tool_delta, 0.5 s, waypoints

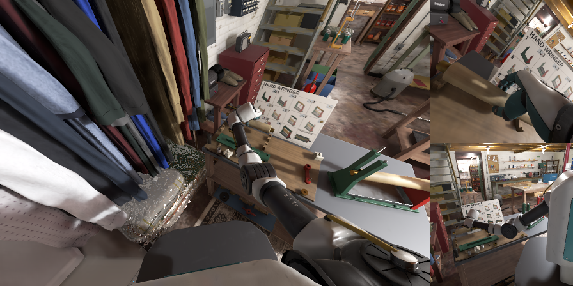R 206 573 639, 10 98 17, 52 -20 83, 38, tips 15 19 125, 25 72 126, 7 72 125, -10 41 56, -22 41 51. Base. Head -8 48. Camera 666, 0 77 64, 100 0 0

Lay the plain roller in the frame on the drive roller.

R440531474508496497485t506546480i496476492m498477491r500502499l500501499 B500500500
